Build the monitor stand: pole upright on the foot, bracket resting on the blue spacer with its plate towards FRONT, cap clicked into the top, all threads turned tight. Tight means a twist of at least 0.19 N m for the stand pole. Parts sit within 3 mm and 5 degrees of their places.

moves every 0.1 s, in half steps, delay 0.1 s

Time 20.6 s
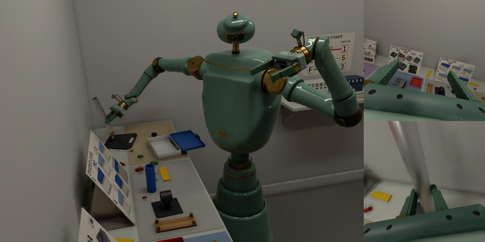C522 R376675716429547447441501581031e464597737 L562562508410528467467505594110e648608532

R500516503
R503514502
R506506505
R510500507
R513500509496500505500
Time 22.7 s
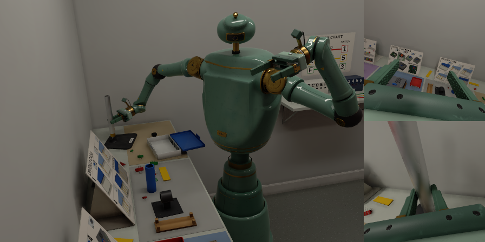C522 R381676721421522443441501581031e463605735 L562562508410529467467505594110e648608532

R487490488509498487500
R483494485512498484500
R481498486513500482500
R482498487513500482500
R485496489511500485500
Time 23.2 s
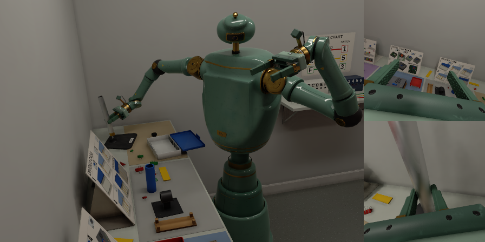C522 R377675717426539445441501581031e464599737 L562562508410529467467505594110e648608532

R489496492508500489500
R494498495505500494500
hold
hold
hold
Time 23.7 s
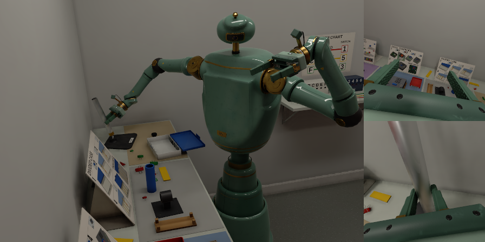C522 R375675716429547447441501581031e464598737 L562562508410529467467505594110e648608532

R504506501
R504514501
R503516502
R505512504
R508506506
R513504507
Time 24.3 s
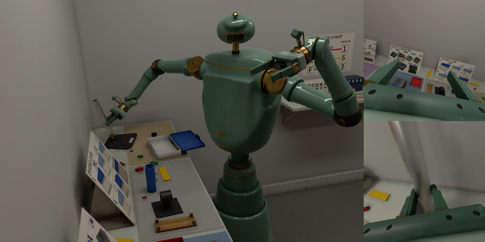C522 R376678716429546447441501581031e463600736 L562562508410529467467505594110e648608532

R516504509496500502500
R518504513494500505500
R519504514490500510500
R519504514488500513500
R519504514489500515500
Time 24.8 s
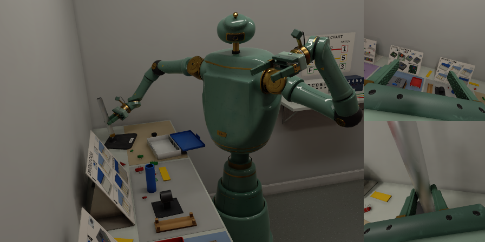C522 R378677718425537445441501581031e463601736 L562562508410528467467505594110e648608532

R516506512491500513500
R511508508493500510500
R508510506493500507500
R505510504
hold
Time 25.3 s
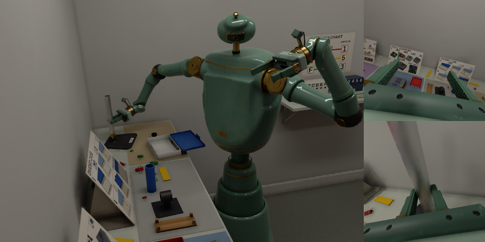C522 R382676721421519442441501581031e463608734 L562562508410528467467505594110e648608532

hold
R502506501501500498500
R503500500
R501494498502500497500
R498488496505500494500
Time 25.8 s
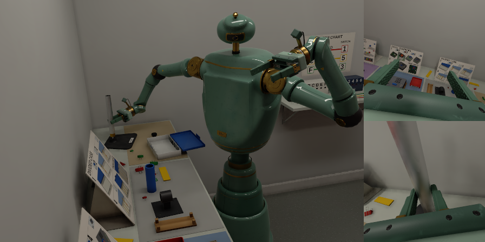C522 R382676721421521442441501581031e463606735 L562562508410529467467505594110e648608532

R492486494507500490500
R487490491509500487500
R485496489511500485500
R484498488512500484500
R484498488513498482500
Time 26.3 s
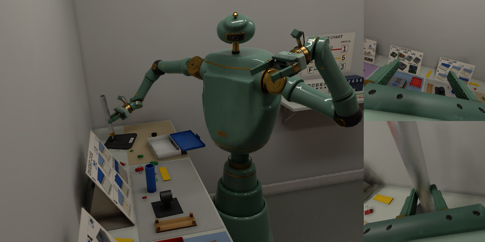C522 R379675718424534444441502581031e464601737 L562562508410528467467505594110e648608532

R485496489512498484500
R489498492509500487500
R490498493508500489500
hold
hold
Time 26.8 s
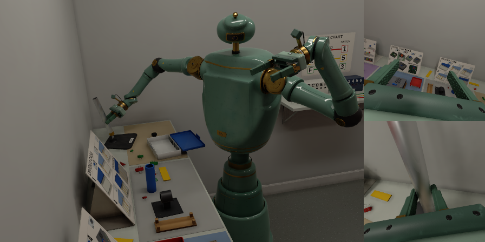C522 R375675716430549447441502581031e464597737 L562562508410529467467505594110e648608532

hold
R500506500
R500514500502502501500
R502518501
R505514504
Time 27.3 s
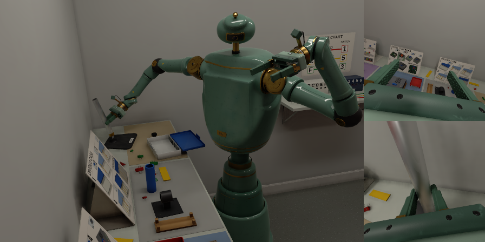C522 R375677716430549448441501581031e464598737 L562562508410529467467505594110e648608532

R508506506
R511502505499500502500
R514502508495500504500
R517502510493500507500
R520502510490500510500
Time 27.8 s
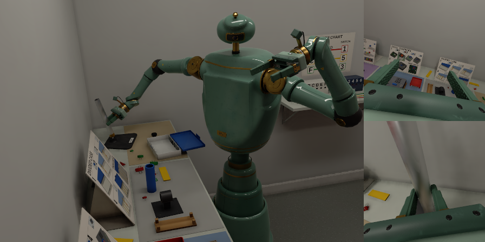C522 R377678718427543447442500581031e464600736 L562562508410529467467505594110e648608532

R522500511486500512500
R519496511485500517500
R516496509485500517500
R511498505488500513500
R508500503490500510500
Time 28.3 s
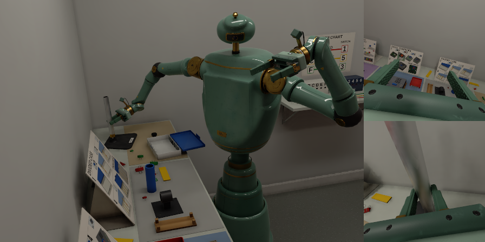C522 R381678721422526443441501581031e464605735 L562562508410529467467505594110e648608532

R504500501494500505500
hold
hold
R498502499500510497500
R496504499501522496500
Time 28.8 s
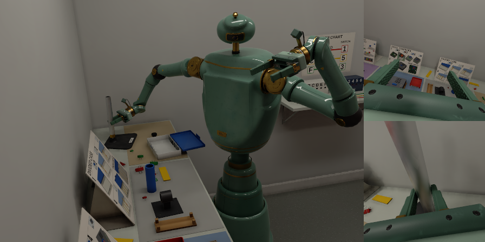C522 R381678721421523444442501582031e464607735 L562562508410528467467505594110e648608532

R496502499501528496500
R499498502500532497500
R499498502498534499500
R499498502498534499500
R499498502497532498500
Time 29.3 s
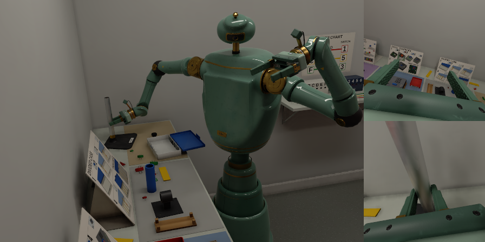C522 R380679722407525472471500596031e464601737 L562562508410528467467505594110e648608532

R499498502497532498500
R500498500497534498500
R500498500497534500500
R500498500497532500500
R502498501497532500500
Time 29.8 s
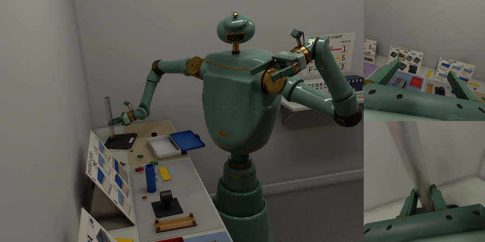C522 R381679723403526503503500600031e463601736 L562562508410529467467505594110e648608532

R502498501497530500500
R502498501497526500500
R501498498497516500500
R501498498
hold
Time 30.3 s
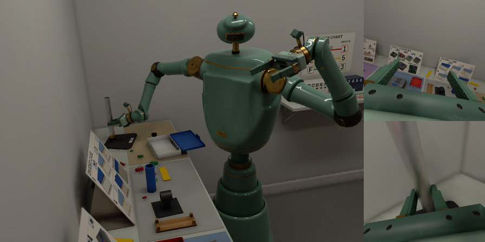C522 R381679723406526521522499598031e462603734 L562562508410529467467505594110e648608532

hold
R501498498497500500517
hold
hold
hold
hold
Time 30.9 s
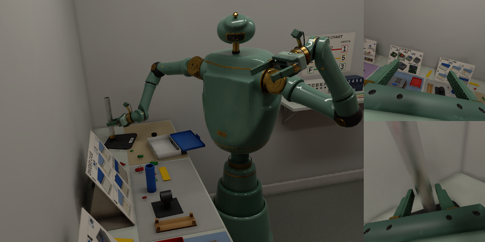C522 R381679723406526521522501598048e462603734 L562562508410528467467505594110e648608532

hold
hold
R517494497
R536490494
R551486490
R554486490502500497512
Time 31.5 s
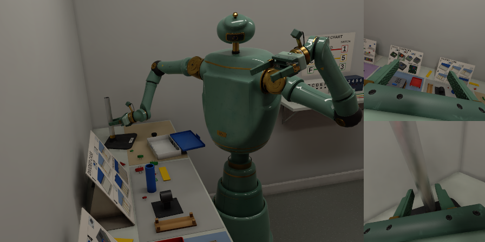C522 R387677721406526521522501598048e463600736 L562562508410528467467505594110e648608532

R543490492507500487500
R528496495511500481500
R514500501516502475500
R508504503519504470500
R503504502519504467500
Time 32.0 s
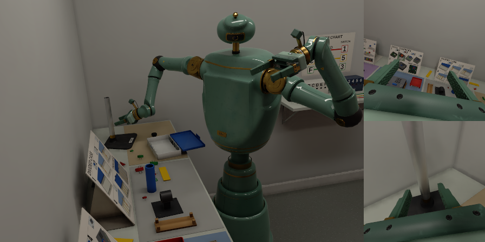C522 R394677721412541526522485596060e465594738 L562562508410528467467505594110e648608532

R505506504516506467500
R505504504515508466500
R505498504512510467500
R505482504509510467500
R505462504506512465500
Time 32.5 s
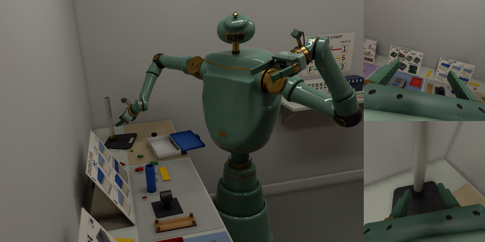C522 R395676721431561538521468592060e466590739 L562562508410528467467505594110e648608532

R505436504500512466500
R503414502496512468500
R502402504493512468500
R500398503488512469500
R497398500485512469500e518486513
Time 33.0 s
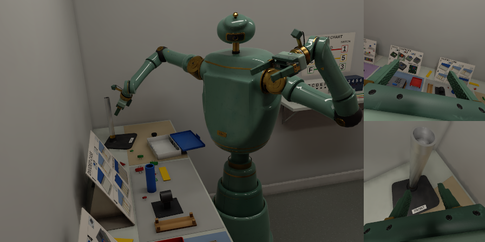C522 R396655722456580540521466592060e471580742 L562562508410528467467505594110e648608532

R494398501481512472500e508496506
R492402501478510472500
R489408502476510472500
R477422501474508474500
R466444503474508474500
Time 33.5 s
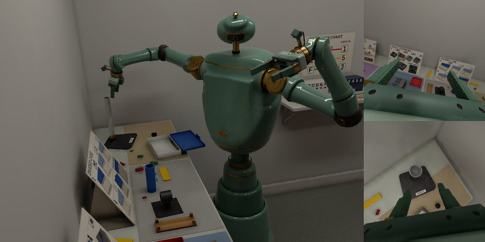C522 R394630721480595523521481596060e469582741 L562562508410528467467505594110e648608532

R458480504473506476500
R452514505473504476500
R460542504477504481500
R473558500485502487500
R486560502493502493500
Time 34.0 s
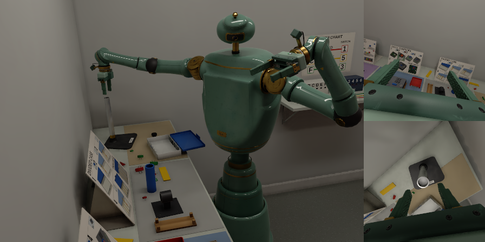C522 R384634722500600500521500598060e454597725 L561562508410529467467505594110e648608532

R493558503
R498550503
R500538503
R502520501
R502506501500500500500
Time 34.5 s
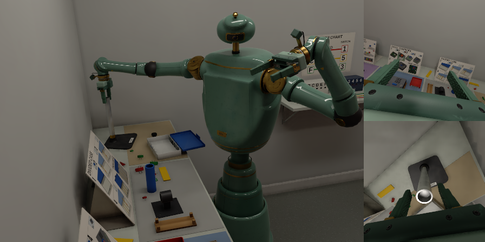C522 R383645722501600500522500598060e454600724 L562562508410529467467505594110e648608532

hold
hold
R500502500500500500484
R500504500501500498460
R501502498501500498460
R500500500500500500469
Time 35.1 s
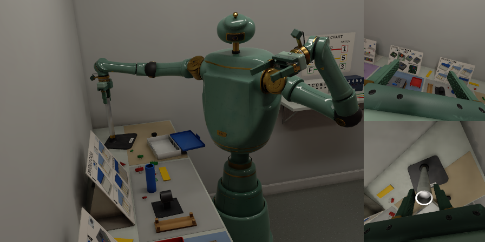C522 R383646722502600500522500598031e454601724 L562562508410528467467505594110e648608532

hold
R500500500500508500500
R500500500500544500500
R500500500502582501500
R500500500502602501500
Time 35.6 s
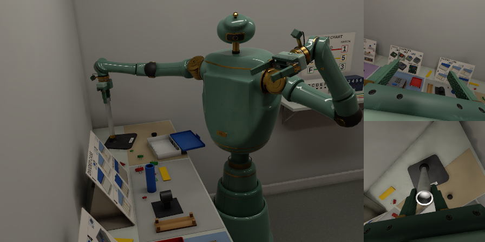C522 R383646722502600500542500591032e454600724 L562562508410528467467505594110e648608532

R500500500502608501500
R500500500502608501500
R500500500502608501500
R500500500503606500500
R500500500503606500500
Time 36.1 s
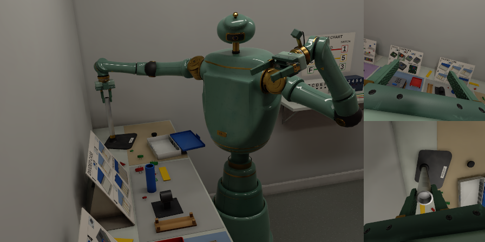C522 R383646722502600499599499516032e454600724 L562562508410528467467505594110e648608532

R500502500503606500500
R500502500503608500500
R500502500503608500500
R500502500502606501500
R500502500502606501500
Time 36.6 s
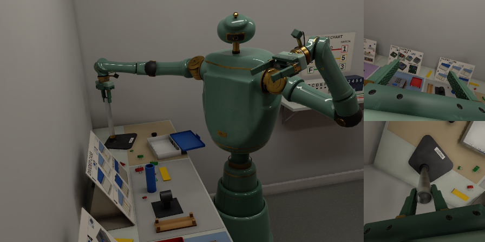C522 R383646722502600500569499427032e454599725 L562562508410528467467505594110e648608532

R498502499502606501500
R498502499503608500500
R500502500502608501500
R500502500502606501500
R497502500503606500500
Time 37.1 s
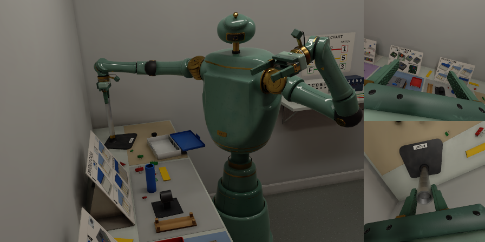C522 R383646722501600499478500402032e454598725 L562562508410528467467505594110e648608532

R500502500503606500500
R500502500503608500500
R499502502503606500500
R500502500503606500500
R500502500503606500500
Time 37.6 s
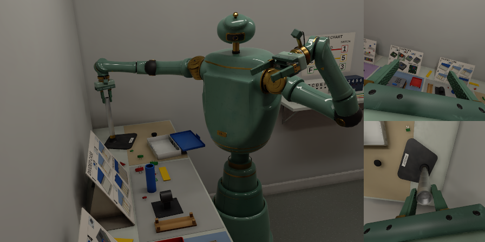C522 R383646722502600499407501463032e454598725 L562562508410528467467505594110e648608532

R499502502503606500500
R502502501503608500500
R502502501503600500500
R499502502501564498500
hold
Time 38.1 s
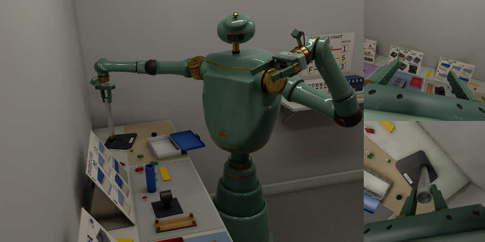C522 R383646722501600499414502552032e454597725 L562562508410528467467505594110e648608532

R502500501500504500500
hold
hold
R500500500500500500510
hold
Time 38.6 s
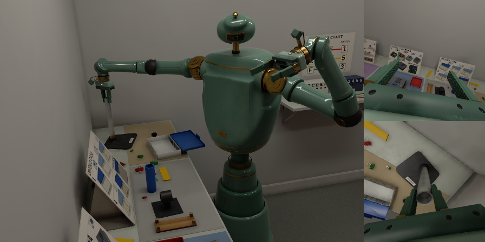C522 R383646722501600499417501556032e454597725 L562562508410528467467505594110e648608532

hold
hold
R502500501500492500500
R502500501500452500500
R500500500498410499500
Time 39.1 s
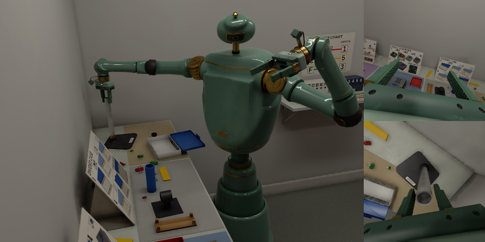C522 R383646722501600500414501551042e454597725 L562562508410528467467505594110e648608532

R500500500498390499500
R500500500498386499500
R502498501498386499500
R500498500497386500500e500494503
R500500500497386500500
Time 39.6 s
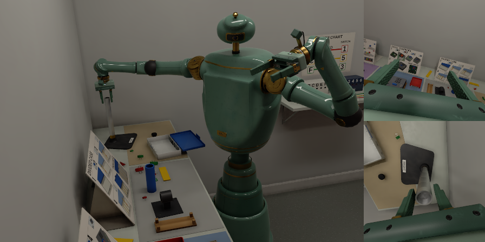C522 R383646722502600500411502455042e454598725 L562562508410528467467505594110e648608532

R502500501498386499500
R502500501498386499500
R500500500498386499500
R500498500497384500500
R500500500497384500500
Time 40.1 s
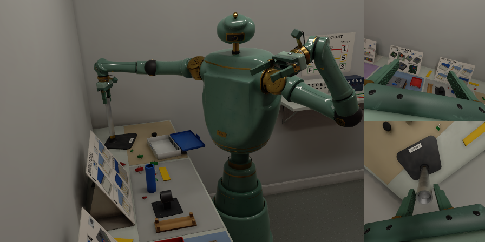C522 R383646722502600500494500400042e454598725 L562562508410528467467505594110e648608532

R500500500497386500500
R501500498498386499500
R502498501500386500500
R502498501500386500500
R502500501498384499500
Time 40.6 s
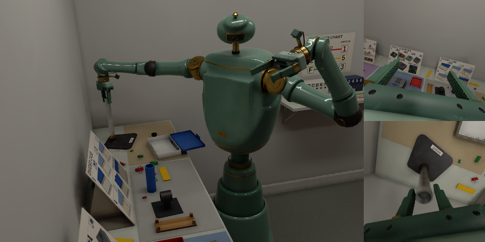C522 R383646722502600500583499445042e454599725 L562562508410529467467505594110e648608532

R500500500497386500500
R500500500497386500500
R500498500498386499500
R500498500498386499500
R500500500497386500500
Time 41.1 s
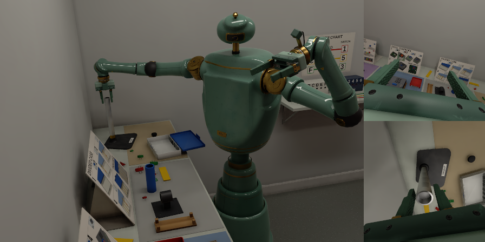C522 R383646722502600499589498545042e454600724 L562562508410528467467505594110e648608532

R500500500497386500500
R500500500497386500500
R500500500499384502500
R500500500499392502500
R500498503500432500500
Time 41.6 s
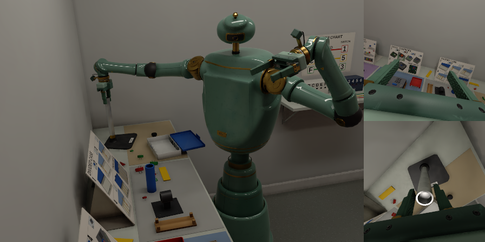C522 R383647722502600499516500599042e454601724 L562562508410528467467505594110e648608532

hold
R500498500500496500500
hold
hold
R502500501500502500460
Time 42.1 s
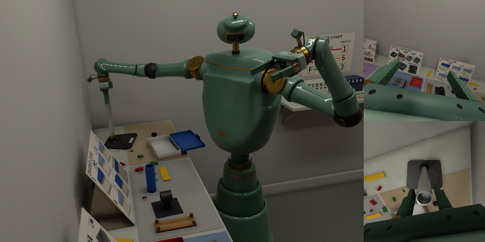C522 R383646722502600500485500599042e454602724 L562562508410528467467505594110e648608532

R502500501500502500460
R500500500500500500469
hold
R500500500500508500500
R500500500500544500500
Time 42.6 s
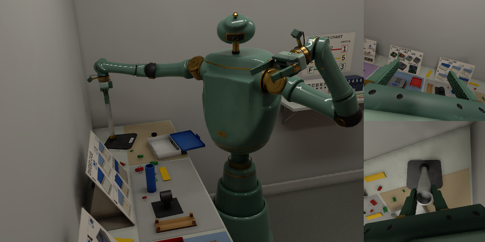C522 R383646722502600500486500599032e454602723 L562562508410528467467505594110e648608532

R500500500500582500500
R500500500502602501500
R500500500502606501500
R500500500502606501500
R500500500502606501500
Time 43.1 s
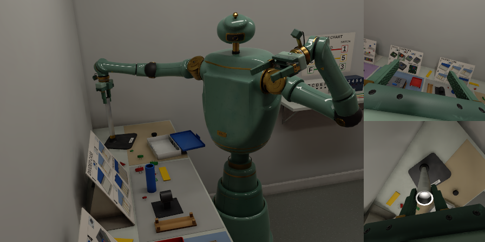C522 R383646722502600500560499580032e454601724 L562562508410528467467505594110e648608532

R500500500502606501500
R500500500503606500500
R500500500503606500500
R500500500502606501500
R500500500502606501500e499490504
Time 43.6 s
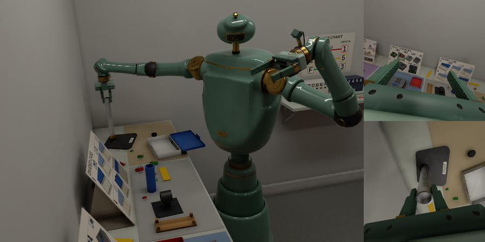C522 R383646722502600500600498495032e454600724 L562562508410528467467505594110e648608532

R500500500503606500500
R500500500502606501500
R500500500502606501500
R498500499502608501500
R498500499502606501500
